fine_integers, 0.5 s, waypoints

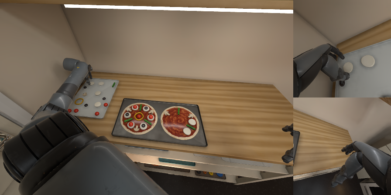R 488 -224 1094, 0 0 -100, 99 -12 0, 96, tips 17 -13 122, 29 106 123, 6 107 125, -18 107 121. L 375 807 902, 0 -1 -100, -60 -80 1, 32, tips 17 -13 124, 27 -80 125, 6 -44 74, -13 -40 67. Base. Head 38 48. Camera 113 49 1451, 53 41 -74, 62 -79 0
48830,-22353,109362,-23506,-20779,9,9600,1684,-1270,12193,2906,10597,12349,560,10700,12461,-1797,10679,12108,37479,80739,90193,29662,-9976,-6,3198,1699,-1314,12382,2651,-7963,12530,560,-4360,7441,-1309,-4007,6654,0,0,0,6631,8360

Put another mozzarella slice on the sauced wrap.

48811,-22357,109371,-23506,-20779,8,9600,1682,-1267,12195,2905,10593,12351,560,10697,12462,-1797,10676,12109,37627,80532,87650,29716,-9861,-6,3193,1711,-1322,12384,2685,-7965,12529,560,-4361,7418,-1330,-3981,6584,-8,1,5,6617,8366
